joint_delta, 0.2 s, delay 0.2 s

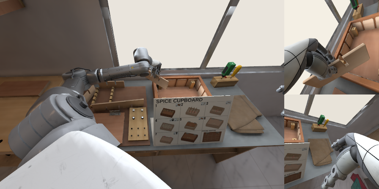R joints 67 53 -44 129 57 -103 77, 604 -152 407, 0 0 -100, 100 0 0, 104, tips 9 -10 133, 25 112 135, 7 113 135, -11 113 131. L joints 23 63 -28 116 37 -65 45, 645 389 206, 10 0 -99, -99 3 -10, 2, tips 17 -40 134, 26 -58 136, 7 -58 135, -11 -46 61. Torso joints 805. Base. Head 41 48. Camera 115 53 702, 50 44 -75, 65 -76 0

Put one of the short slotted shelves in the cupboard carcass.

R500500501501501500500500 L641425421387613558317498t508450466i492529484m497525483r500500500 B500500500
